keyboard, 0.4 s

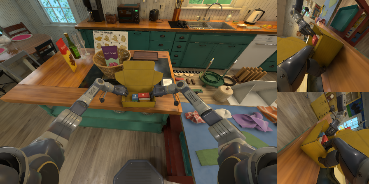R 125 619 487, -18 90 39, -98 -18 -5, 12, tips 16 32 124, 27 59 125, 7 59 126, -10 43 56, -22 42 51. L -119 652 518, 22 90 37, -97 16 18, 12, tips 10 -32 123, 19 -60 125, 4 -58 128, -12 -56 124, -27 -60 109. Base. Head 0 49. Camera 677, 0 76 65, 100 0 0

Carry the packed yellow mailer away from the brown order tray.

R> z20 thumb -1 -6 0 index -1 8 0 middle -1 7 0 ring 0 -2 6 little 0 -2 6 L> z38 thumb 4 11 1 index 3 -24 -1 middle 0 -16 -1 ring 0 -16 -1 little -1 -15 1
